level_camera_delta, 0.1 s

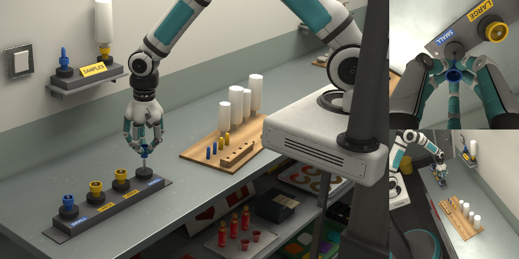R -113 739 1450, 0 100 0, -77 0 64, 21, tips 0 -18 146, 16 -5 146, 11 15 145, -12 16 146, -18 -6 146. Base. Camera 865, 2 42 91, 100 -4 0

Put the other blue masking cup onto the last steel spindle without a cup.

R500504498500500500485t499519488i474509481m482481483r519477480l529506480
